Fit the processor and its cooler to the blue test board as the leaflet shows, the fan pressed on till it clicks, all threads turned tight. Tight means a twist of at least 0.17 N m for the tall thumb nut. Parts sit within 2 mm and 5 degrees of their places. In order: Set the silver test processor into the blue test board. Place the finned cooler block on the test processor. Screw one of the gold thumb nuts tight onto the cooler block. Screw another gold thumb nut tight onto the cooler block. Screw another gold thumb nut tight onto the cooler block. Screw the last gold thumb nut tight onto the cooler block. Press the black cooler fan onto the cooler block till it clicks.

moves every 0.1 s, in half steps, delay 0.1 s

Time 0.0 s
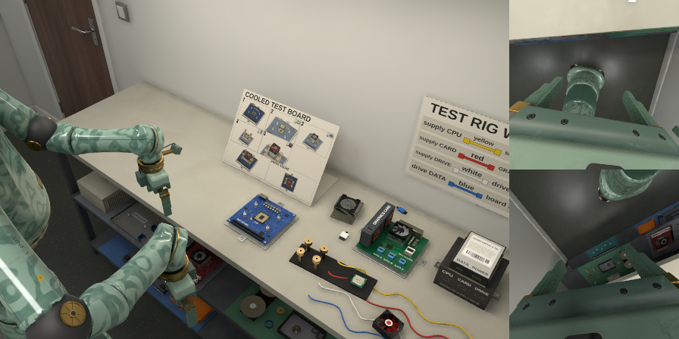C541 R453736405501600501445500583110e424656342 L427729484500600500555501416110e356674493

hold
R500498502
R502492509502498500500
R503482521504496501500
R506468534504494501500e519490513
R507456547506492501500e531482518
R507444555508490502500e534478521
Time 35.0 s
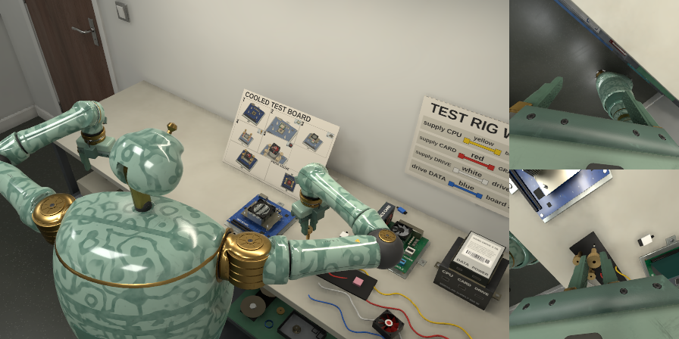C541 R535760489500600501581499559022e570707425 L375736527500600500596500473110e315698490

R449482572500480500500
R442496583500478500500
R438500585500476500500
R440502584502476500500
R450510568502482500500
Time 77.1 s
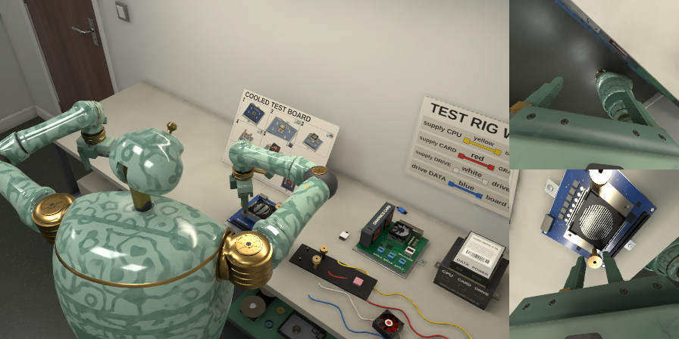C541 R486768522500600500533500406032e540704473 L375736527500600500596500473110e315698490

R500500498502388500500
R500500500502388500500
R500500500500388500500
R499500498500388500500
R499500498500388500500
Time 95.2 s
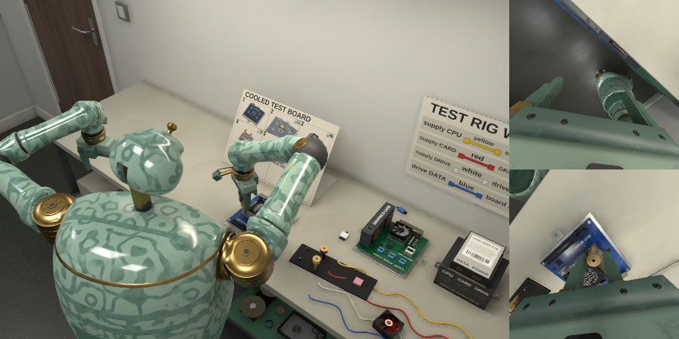C541 R486769522500600501449499586032e533682475 L375736527500600500596500473110e315698490

R502500499500386500500
R500500498500384500500
R498500500500384500500
R498500500500384500500
R500500500500384498500e509526498
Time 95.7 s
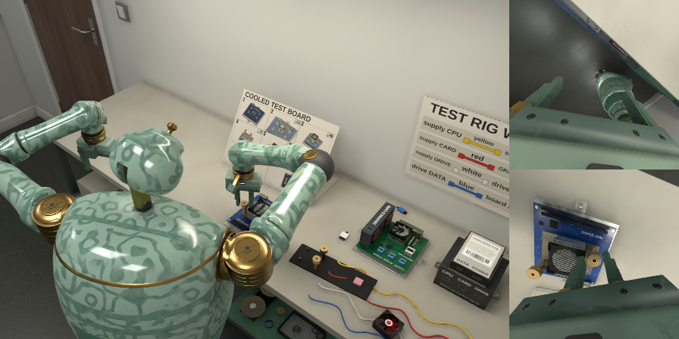C541 R486769522499600500400499496032e537692475 L375736527500600500596500473110e315698490

R500498498500384498500
R500498498500384500500
R500500498500386500500
R500500500500386500500
R498500500500384500500
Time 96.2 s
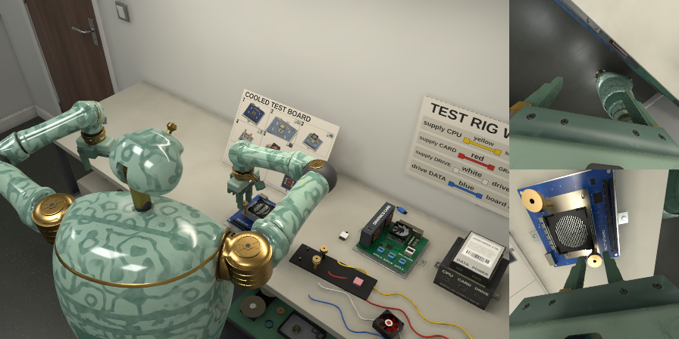C541 R486768522500600501457500410032e539700474 L375736527500600500596500473110e315698490

R500500500500384500500
R500500498500384500500
R500500498500384500500
R500500498500384500500
R500498500500386500500
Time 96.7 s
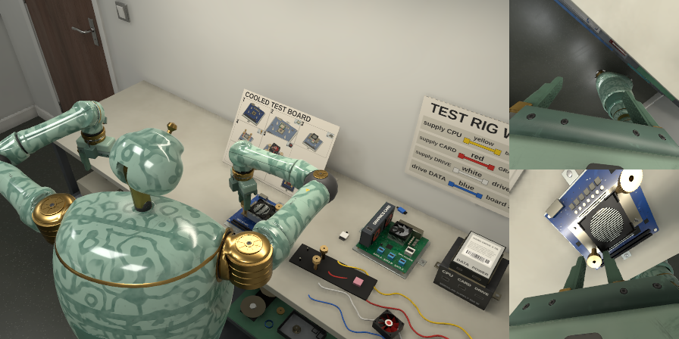C541 R486769522500600500561500421032e540708473 L375736527500600500596500473110e315698490

R500498500502412500482
R500500500502458500500
R500500498500488500500
hold
R500500498500526500500
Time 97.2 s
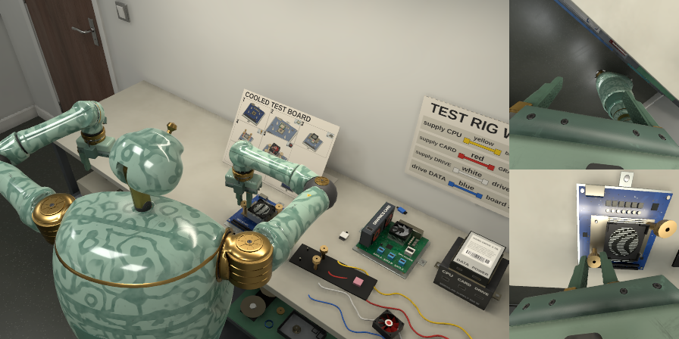C541 R486768522500600501592501462022e540711473 L375736527500600500596500473110e315698490

R500500498500570500500
R500500498500602500490
R500500498500612500500
R500500500500612500500e497464503
R500500500500610500500
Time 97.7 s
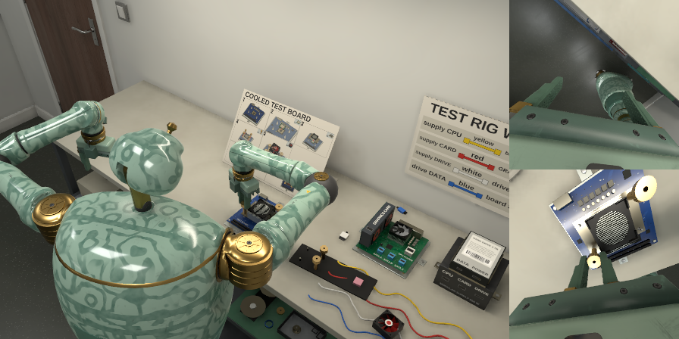C541 R486769522500600501540501408022e540705473 L375736527500600500596500473110e315698490

R500500500500610500500
R500498500500612500500
R500498500500612500500
R500498502500612500500
R500498502500612500500
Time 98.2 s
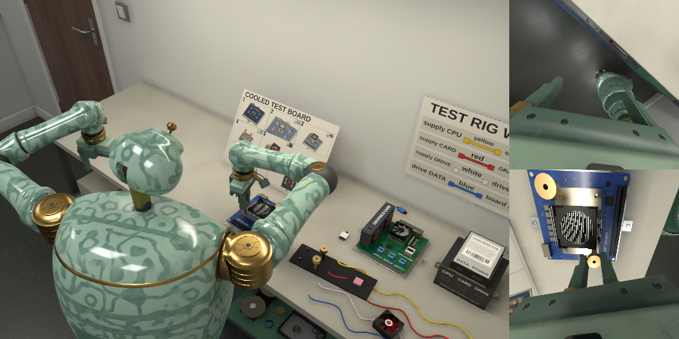C541 R486769521500600501441501420022e539697474 L375736527500600500596500473110e315698490

R500498502500612500500
R500498502500612500500
R501498502500612500500
R501498502500612500500
R501498502500610500500e483464504
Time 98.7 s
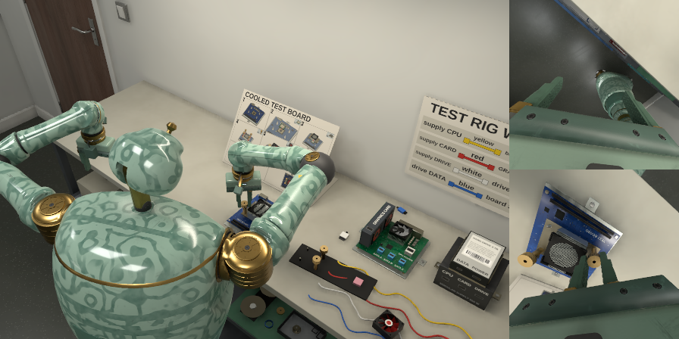C541 R486769521500600500401500512022e536689475 L375736527500600500596500473110e315698490

R501498502500586500500
R501498502500542500500
hold
hold
R503498503500502500510
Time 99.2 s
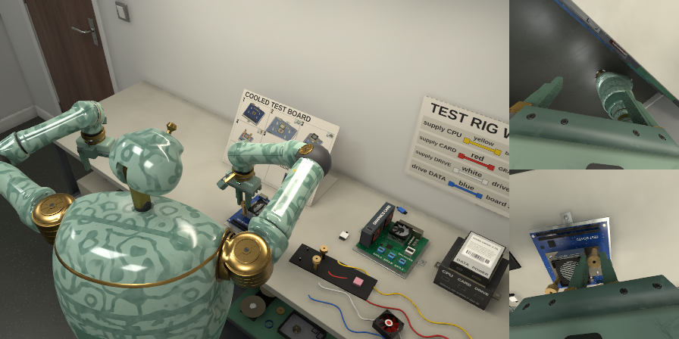C541 R486769521499600500418499557022e534685475 L375736527500600500596500473110e315698490

hold
hold
hold
R498498500502492499500
R498496500502458499500
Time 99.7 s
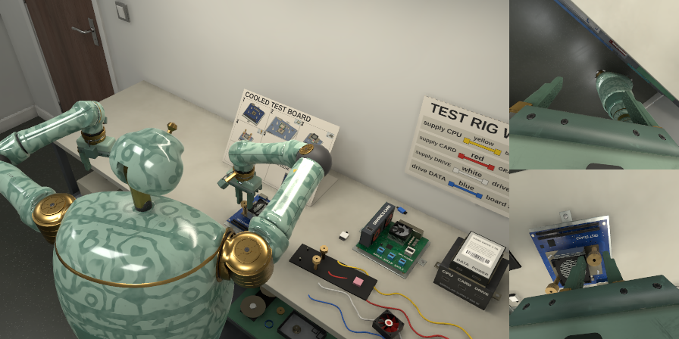C541 R487769522500600500418499558032e534685475 L375736527500600500596500473110e315698490

R500494498500422500500
R500494498498400500500
R500492500500394500500
R500492500500392500500
R500494498500390500500
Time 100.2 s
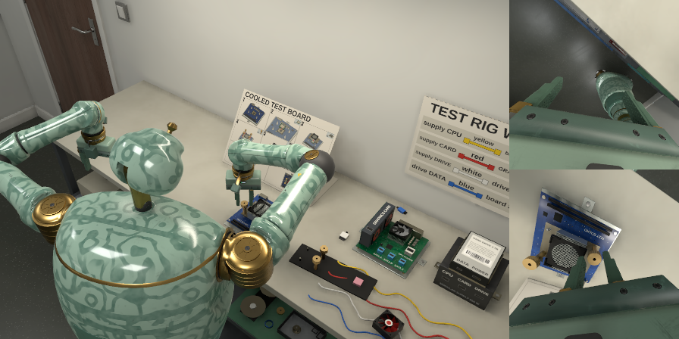C541 R486767522500600501402500482032e538692474 L375736527500600500596500473110e315698490

R500494498500390500500
R499492498500392500500
R498492500500390500500
R500494500500390500500
R500494498500390500500
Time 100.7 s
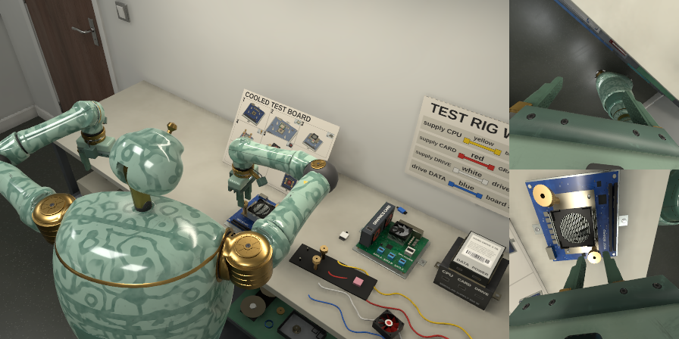C541 R486765522500600500466500406032e540700474 L375736527500600500596500473110e315698490

R500492498500392500500
R500492500502392500500e502516499
R500494500502390500500
R500492498500390500500
R500492498500390500500
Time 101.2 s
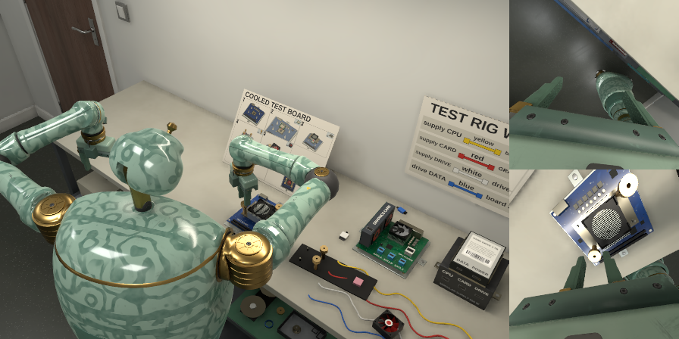C541 R486763522499600500563501423032e540705473 L375736527500600500596500473110e315698490

R498492500502390500500
R499494498500392500500
R503494497500392498500
R508494494502394500504
R528494480500404500500
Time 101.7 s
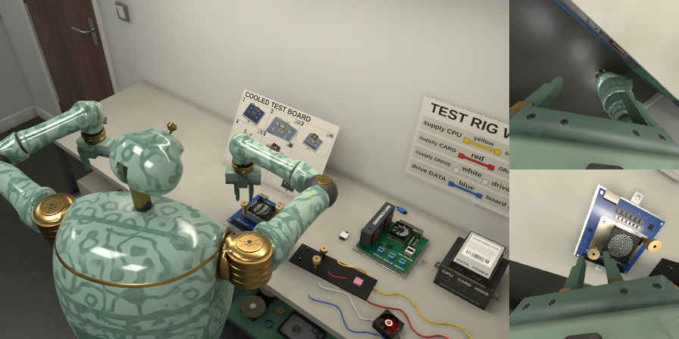C541 R487761521500600501599500515032e541712472 L375736527500600500596500473110e315698490

R548494465500420500500
R570496451500454500500
R585498441500486500500
R590500436
R590500436
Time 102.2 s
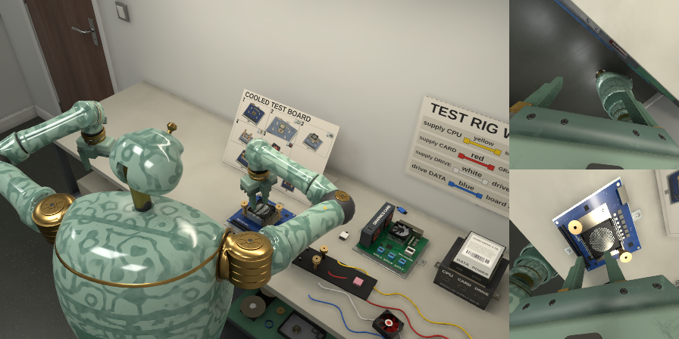C541 R504761509500600501581500558036e556715455 L375736527500600500596500473110e315698490

R590500436
R590500436
R590500436498504500500
R590500436
R590500436
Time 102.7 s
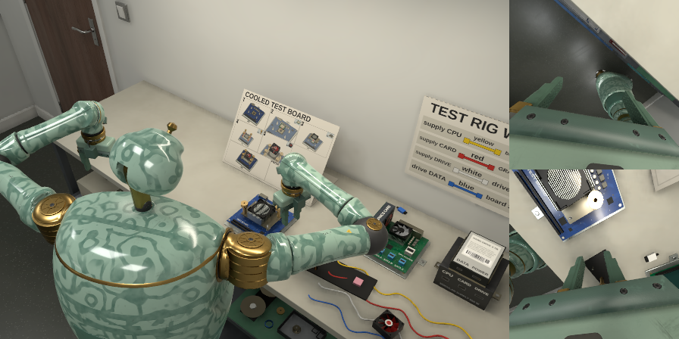C541 R528761492500600501582500557036e569713429 L375736527500600500596500473110e315698490

R588498437
R575504447
R558512459
R532528477
R513538491
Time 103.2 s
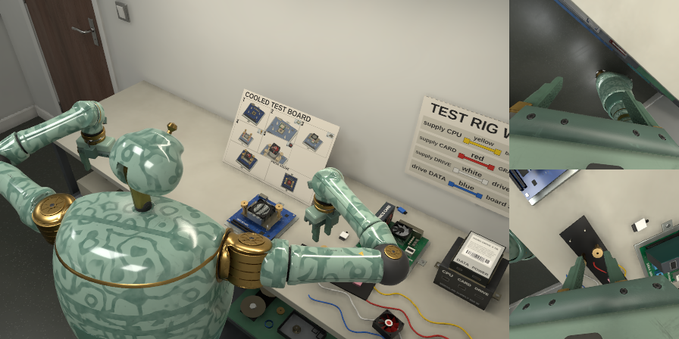C541 R548763478500600501582500557036e572709409 L375736527500600500596500473110e315698490

R502526499
R500508500
hold
hold
R500516500
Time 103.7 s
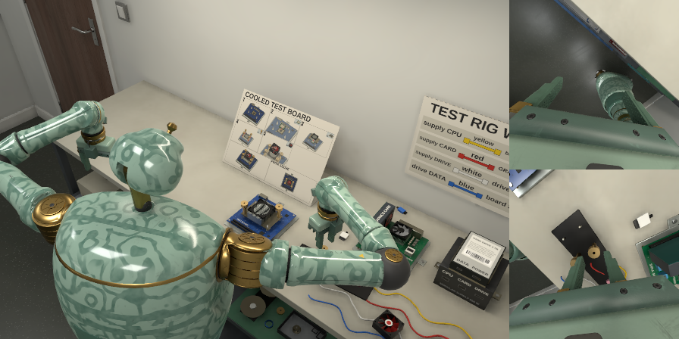C541 R548767478500600501582500557036e572710409 L375736527500600500596500473110e315698490

R500532500
R498538500
R498534500
R499520498
hold
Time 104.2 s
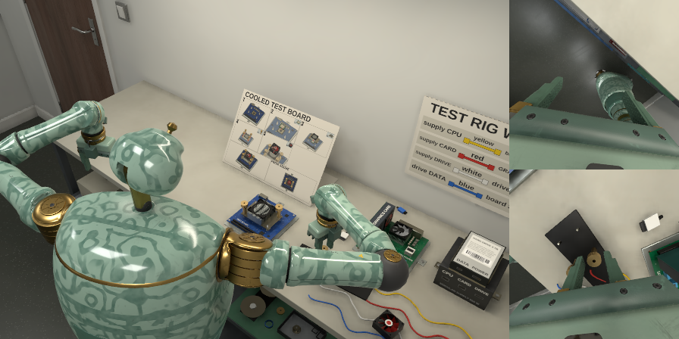C541 R548776478500600500582500557036e571712410 L375736527500600500596500473110e315698490

hold
R500498500500500500493
hold
R500498500500500500493
hold
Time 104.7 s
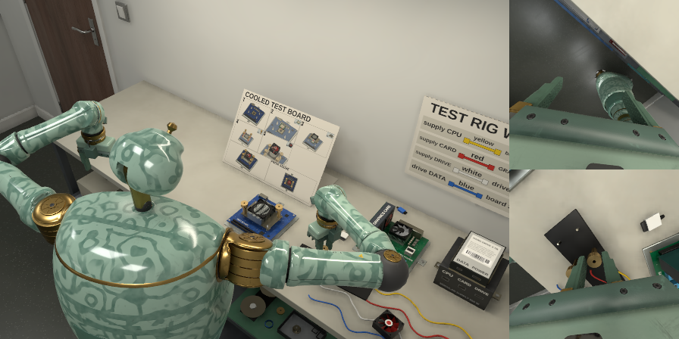C541 R548776478500600500582500557023e571712410 L375736527500600500596500473110e315698490

R500500500500502500493
hold
R500500500500500500493
R500500498500500500504
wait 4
R500478500
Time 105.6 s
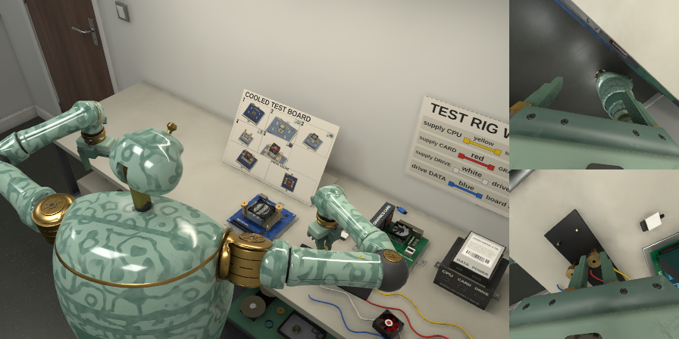C541 R548776478500600501583500556022e571712410 L375736527500600500596500473110e315698490

R500456500
R498432500
R495418503500498500500
R484422517500496500500
R467438535500492500500
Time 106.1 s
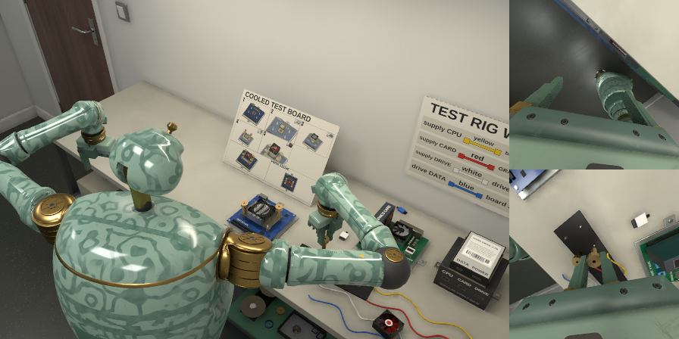C541 R548760479500600501582500557022e572708411 L375736527500600500596500473110e315698490

R449466555500488500500
R436488569500486500500
R428498573500484500500
R426498574502484500500
R426498574502484500500
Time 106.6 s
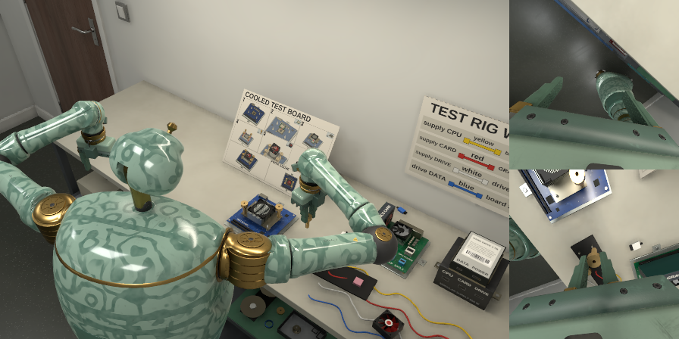C541 R532754495500600500574500567022e567712436 L375736527500600500596500473110e315698490

R428500575502484500500
R428500575502484500500
R428500575502484500500
R426500572502484500500
R428500573502484500500
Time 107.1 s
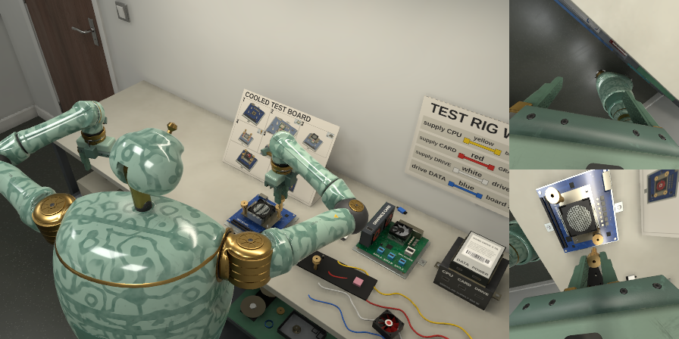C541 R512754516500600500563500577022e552714461 L375736527500600500596500473110e315698490

R431502571502486500500
R437506565502486500500
R456524545502490500500
R475544525502494500500
R491550510
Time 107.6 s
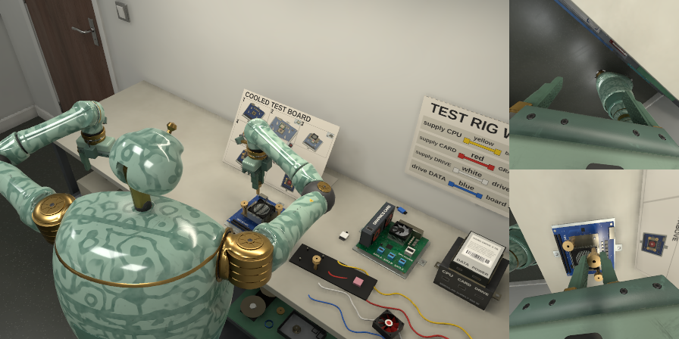C541 R496757532500600500554500584022e537718474 L375737527500600500596500473110e315698490

R500546502
R500528498
hold
hold
hold
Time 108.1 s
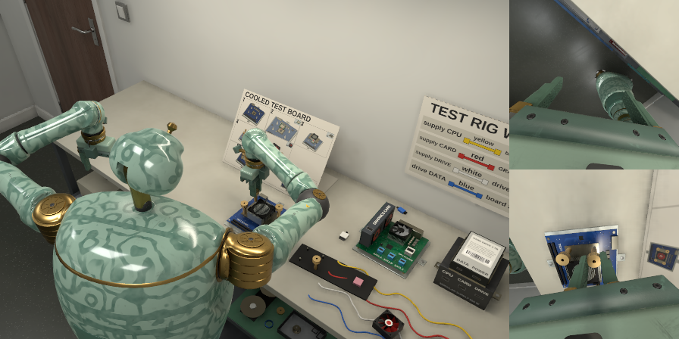C541 R496765533500600501553499585022e536723473 L375736527500600500596500473110e315698490

hold
R502502500
R502506500
R500508500
R500508500
R500510500
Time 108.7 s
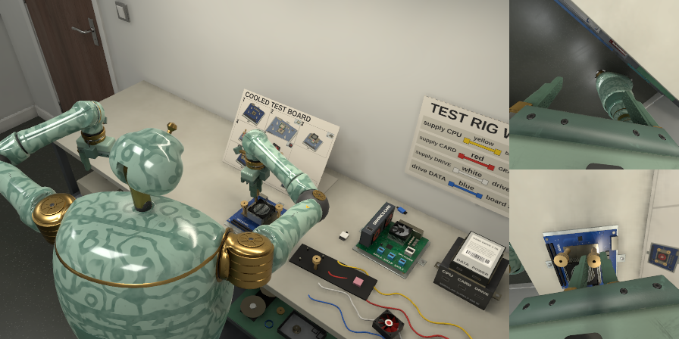C541 R496767533499600501553499585022e536724473 L375736527500600500596500473110e315698490

R500510498
R500506498
hold
hold
R502502500500548500500
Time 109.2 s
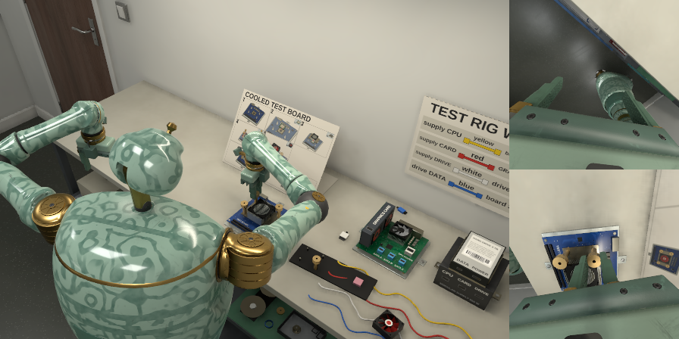C541 R496768533499600501553499585022e535725473 L375736527500600500596500473110e315698490

R502502500500594500500
R502502499500612500500
R502502500500614500500
R502502500498614500500
R502502500500612500500
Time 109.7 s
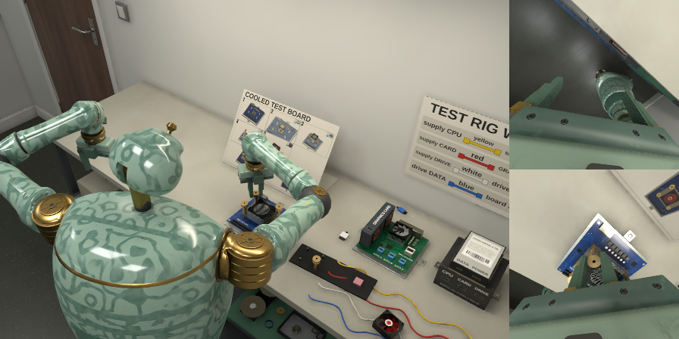C541 R496768533500600501600500503022e537719473 L375736527500600500596500473110e315698490

R502502500500614500500
R502502500500614500500
R502502500500614500500
R502502500500614500500
R502502500500614500500
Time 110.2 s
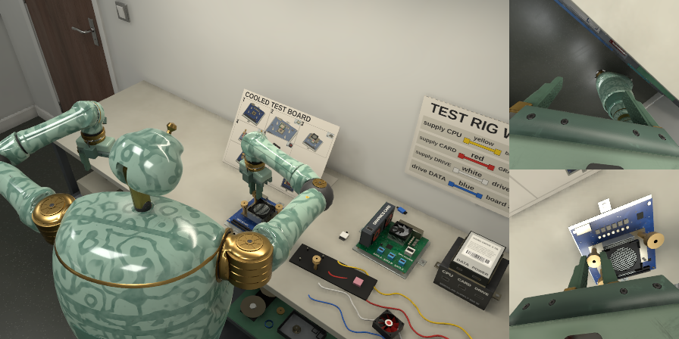C541 R496768533500600501552501414022e538713474 L375736527500600500596500473110e315698490

R502502500500612500500e501470502
R502500499500612500500
R504500499500614500500
R502500499500614500500
R502500500500614500500
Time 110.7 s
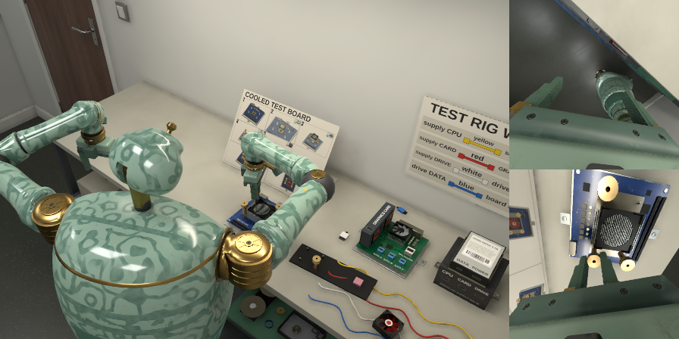C541 R496768533500600501451501413022e538706474 L375737527500600500596500473110e315698490

R502500500500614500500
R502500499500614500500
R502500499500614500500
R502500499500612500500
R502500499500612500500
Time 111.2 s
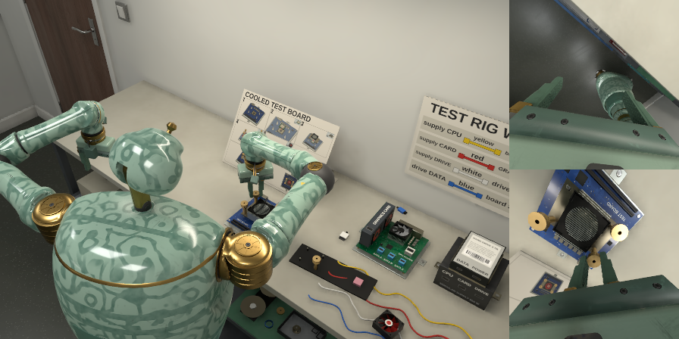C541 R496768533500600501400500500022e537699475 L375736527500600500596500473110e315698490

R502500499500612500500e493470502
R502500500500614500500
R502500500500614500500
R502500500502612500500
R502500500500604500500
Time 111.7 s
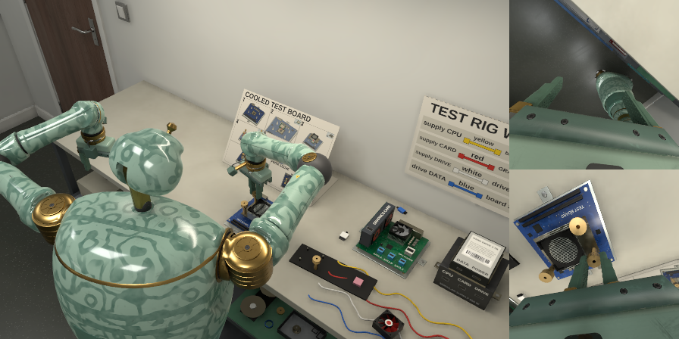C541 R496768533500600501451499587022e535692476 L375736527500600500596500473110e315698490

R502500500500566500500
R502500500502524500500
hold
hold
R502500500500500500510
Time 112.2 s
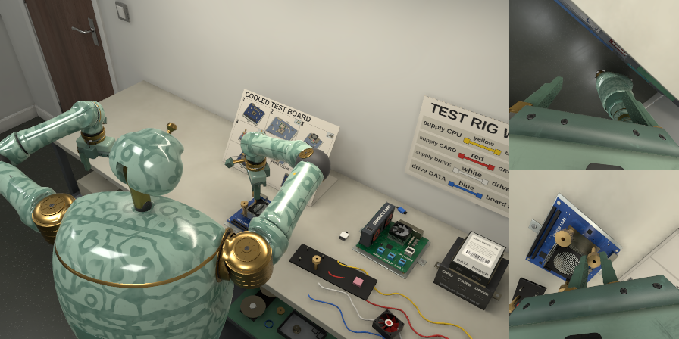C541 R496768533500600501478499598022e534690476 L375736527500600500596500473110e315698490

hold
hold
hold
R499498498502492500500
R500498498500452500500e502502499
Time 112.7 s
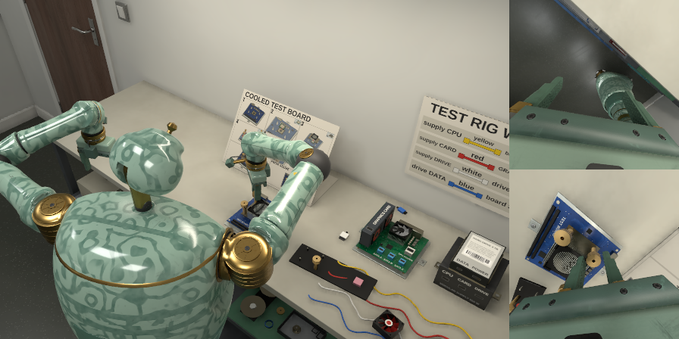C541 R496768533499600501476499597032e534690476 L375736527500600500596500473110e315698490

R500498500500410500500
R500500500500392500500
R500500498500388498500
R500500498500388500500
R500500498500388500500
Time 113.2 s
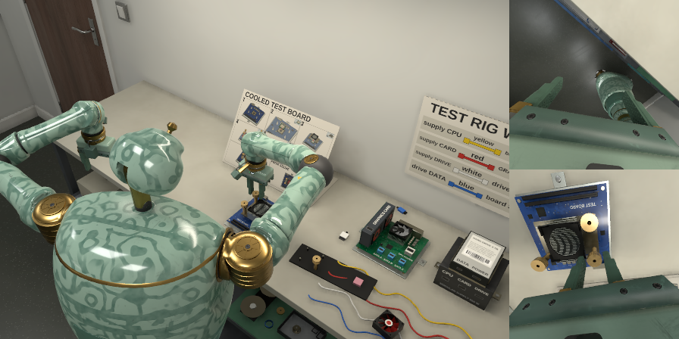C541 R496768533500600500407499536032e537696475 L375736527500600500596500473110e315698490

R500500500500390500500
R498500500500388500500
R500500500500388500500
R500500498500388500500
R500500498502388500500
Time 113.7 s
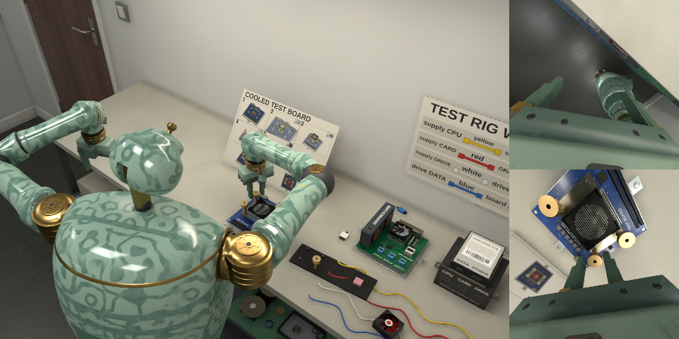C541 R496768533499600500422500437032e538704475 L375736527500600500596500473110e315698490

R500498498502388500500
R498498500500388498500
R498500500500388498500
R498500500500388500500e501518496
R500500498500388500500
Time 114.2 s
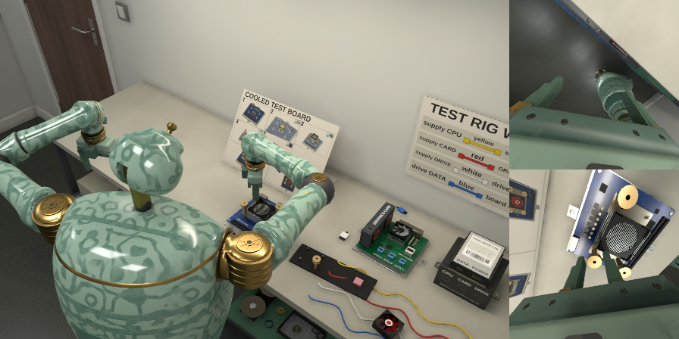C541 R496768533500600501517501401032e538710474 L375737527500600500596500473110e315698490

R500500498500388500500
R500500500500388500500
R500500500500388500500
R500498498502388500500
R500498498502388500500
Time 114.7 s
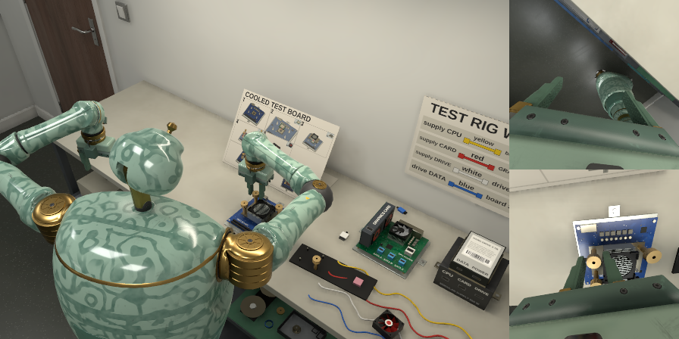C541 R496768533500600501594501467032e538717473 L375737527500600500596500473110e315698490

R500500498500388500500
R498500500500388500500
R498500500500388500500
R500500500500388500500
R500498500502396500486
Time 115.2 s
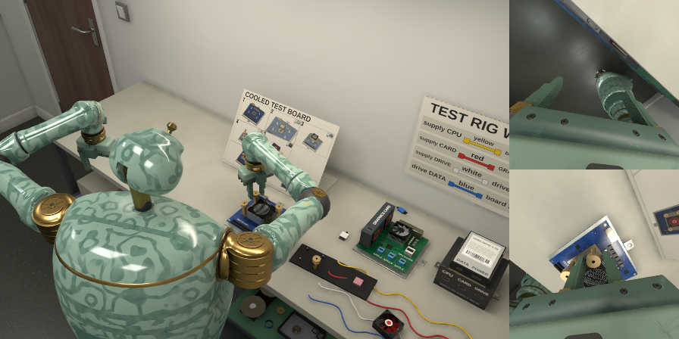C541 R496768533500600500575500566032e536723473 L375736527500600500596500473110e315698490

R500500498502436500500
R500500498500478500500
R502500499500498500493
R502500499500508500500
R502500500500548500500
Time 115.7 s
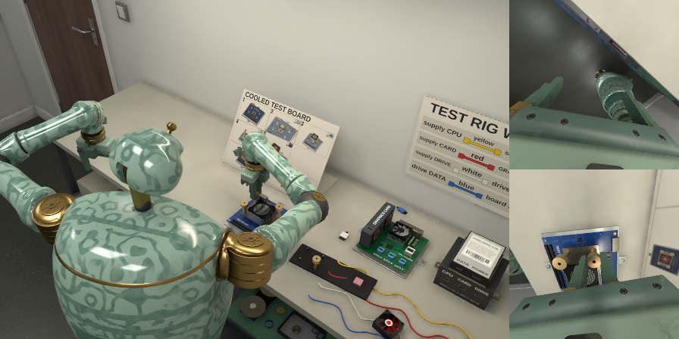C541 R496768533499600501555500584022e536724473 L375736527500600500596500473110e315698490

R502500500500590500504
R502500499498610500500
R502500499498614500500
R502500499500614500500
R502498500500614500500
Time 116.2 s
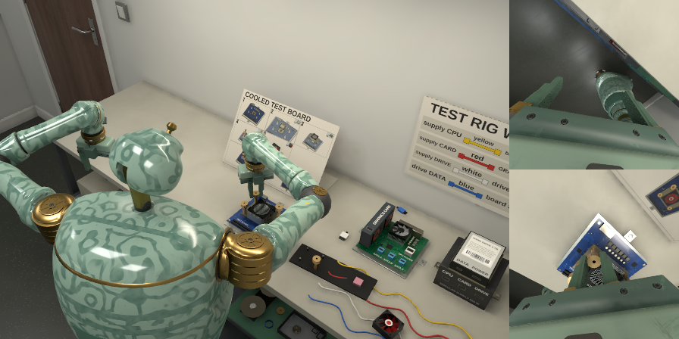C541 R496768533499600501600501504022e537719473 L375736527500600500596500473110e315698490

R502498500498614500500
R502498500500614500500
R502498499500614500500
R502498500500614500500
R502498500500614500500
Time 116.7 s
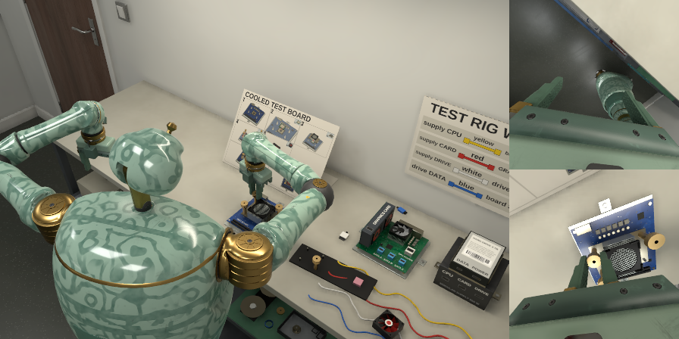C541 R496768533499600501553501415022e538713474 L375736527500600500596500473110e315698490

R502498500500614500500
R502498499500614500500
R502498499500614500500
R502498499498614500500
R502498499500614500500e497468503
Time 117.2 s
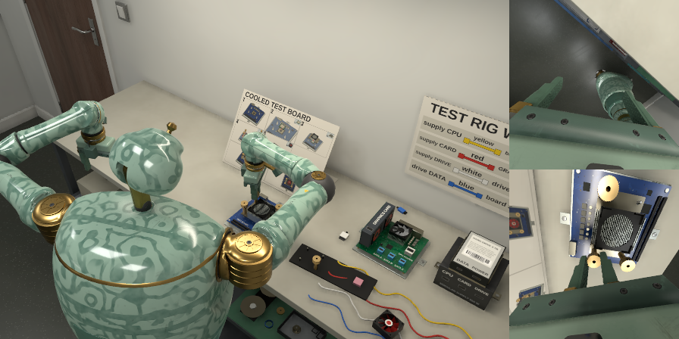C541 R496768533500600501452501412022e538707474 L375736527500600500596500473110e315698490

R502498499500614500500
R502498499500614500500
R502498499500614502500
R502498499500614502500
R502498499500614500500
